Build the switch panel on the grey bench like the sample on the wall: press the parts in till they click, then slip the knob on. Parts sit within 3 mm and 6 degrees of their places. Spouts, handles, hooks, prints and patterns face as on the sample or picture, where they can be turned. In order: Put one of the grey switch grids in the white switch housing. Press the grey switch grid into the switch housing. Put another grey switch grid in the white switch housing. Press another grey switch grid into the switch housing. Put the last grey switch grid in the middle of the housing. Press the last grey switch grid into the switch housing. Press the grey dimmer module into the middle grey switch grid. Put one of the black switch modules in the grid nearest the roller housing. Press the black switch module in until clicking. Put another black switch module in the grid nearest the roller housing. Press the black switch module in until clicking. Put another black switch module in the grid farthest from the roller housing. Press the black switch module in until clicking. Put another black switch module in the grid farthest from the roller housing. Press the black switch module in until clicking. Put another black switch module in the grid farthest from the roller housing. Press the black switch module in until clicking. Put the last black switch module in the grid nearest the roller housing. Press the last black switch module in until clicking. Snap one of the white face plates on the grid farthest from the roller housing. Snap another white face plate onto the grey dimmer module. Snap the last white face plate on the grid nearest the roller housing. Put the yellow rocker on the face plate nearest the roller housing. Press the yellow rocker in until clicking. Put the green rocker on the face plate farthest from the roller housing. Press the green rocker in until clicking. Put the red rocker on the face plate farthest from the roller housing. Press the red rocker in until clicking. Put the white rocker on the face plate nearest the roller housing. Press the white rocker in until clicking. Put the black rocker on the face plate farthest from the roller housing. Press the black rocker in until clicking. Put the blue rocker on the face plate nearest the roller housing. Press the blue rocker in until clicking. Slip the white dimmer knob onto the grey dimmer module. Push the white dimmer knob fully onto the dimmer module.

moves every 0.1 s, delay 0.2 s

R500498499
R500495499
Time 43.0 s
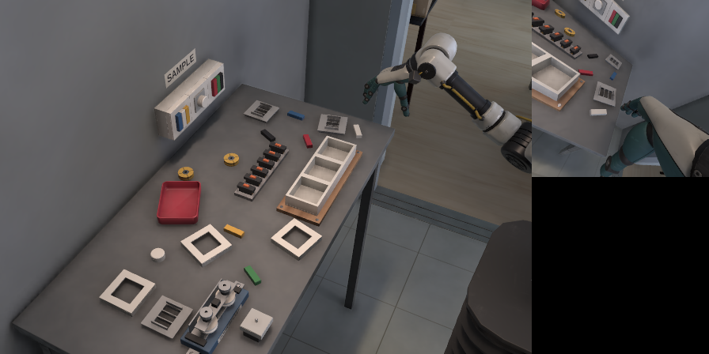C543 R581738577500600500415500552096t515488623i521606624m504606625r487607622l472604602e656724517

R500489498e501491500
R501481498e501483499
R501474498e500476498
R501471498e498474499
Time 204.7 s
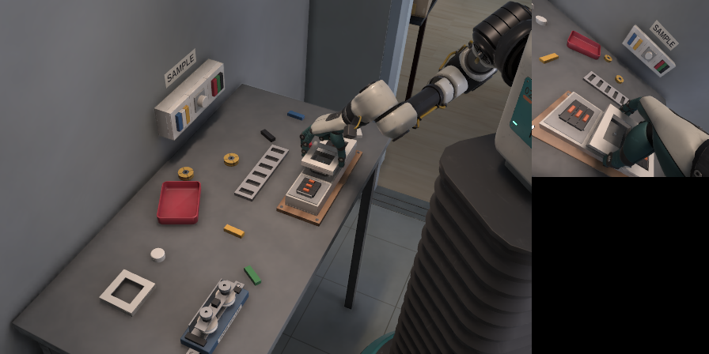C543 R535738524500600500411500546079t516500625i524595626m506595625r490543556l478542551e625696558

hold
R499500498
hold
hold
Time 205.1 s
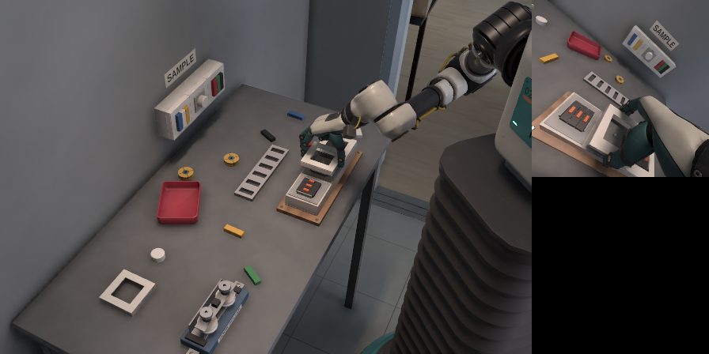C543 R535738524500600500411500546079t516500625i524595626m506595625r490543556l478542551e625697557

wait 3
R500503498
R501508499
R500511499
R500511499
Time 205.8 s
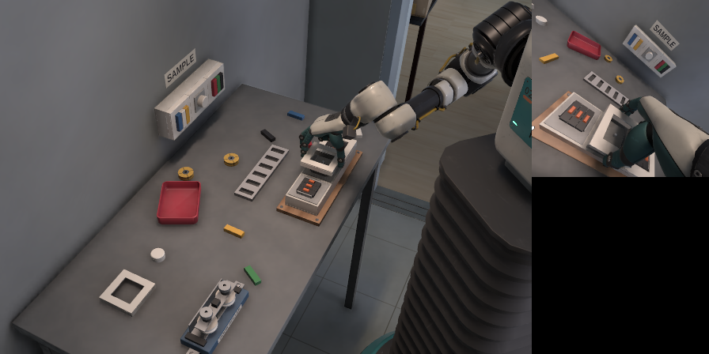C543 R535738524500600500411500546079t516500625i524595626m506595625r490543556l478542551e625697556

R500510499
R500509500
R500506500t500520500m499488500
hold
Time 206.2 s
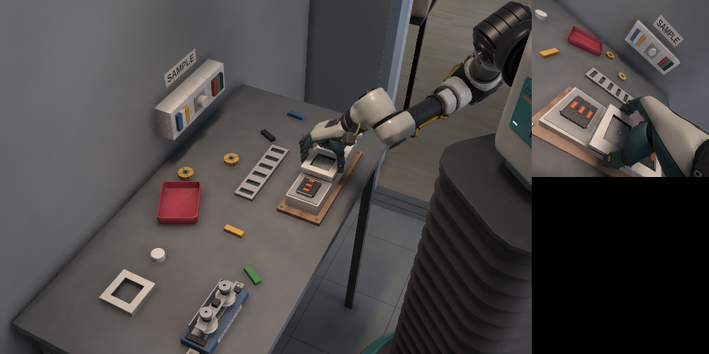C543 R535743524500600500411500546079t516500625i524595626m506595625r490543556l478542551e628701552

hold
hold
R500504499t501526500i500489501m500485499
R501510500t501527499i500488501m500484499
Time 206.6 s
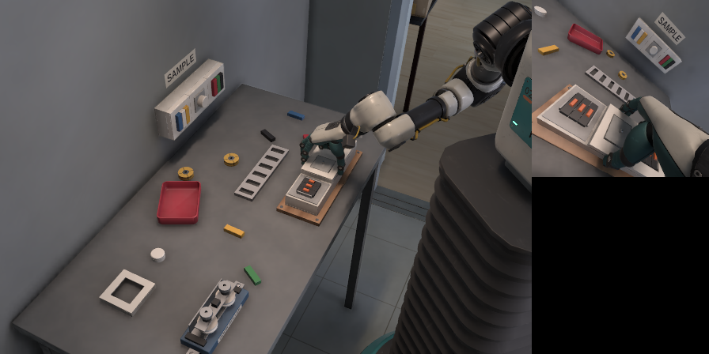C543 R536745525500600500411500546079t515500625i524595626m506595625r490543556l478542551e629701551

R502513500t501529499i500487501m500483499
R503517501
R502517502t501530499i499487501m500484499
R502516502500501498500
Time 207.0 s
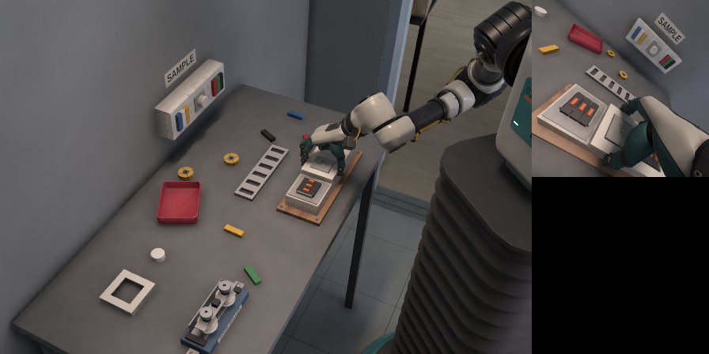C543 R536746525499600500411499546079t515501625i524595626m506595625r490543556l478542551e630701550

hold
hold
R501504500
R500495498
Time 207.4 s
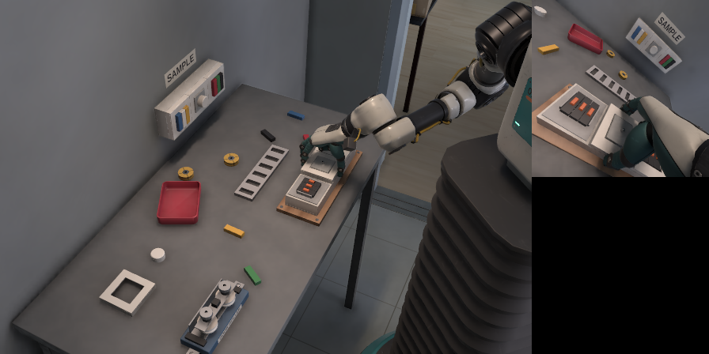C543 R535747525498600500411498546079t515501625i523594626m506594625r490543556l478542551e630702550

R499495498
hold
hold
R500496498
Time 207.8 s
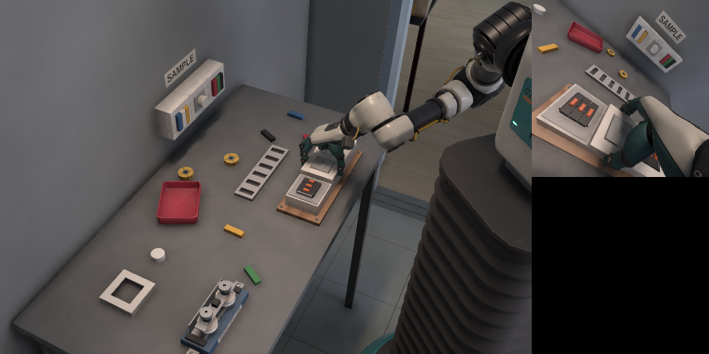C543 R535746525500600500411500546079t515500625i524594626m506594625r490543556l478542551e629702551

hold
hold
R500498498t501515501i499494501m500492500
R499499498t500501500i500501500m500500501
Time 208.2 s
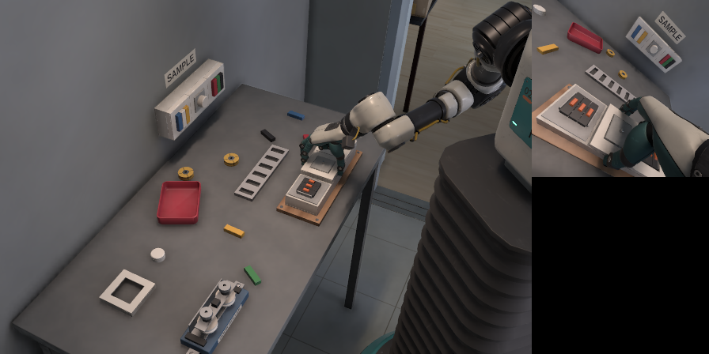C543 R536746525500600500411500546079t515501625i524594626m506595625r490543556l478542551e629702550

Rt500498500i500502500m500502500
Rt500496500i500503500m500504500
Rt500494500i500506500m500507500r500499502l500499501
Rt500494499r501497503l501497503
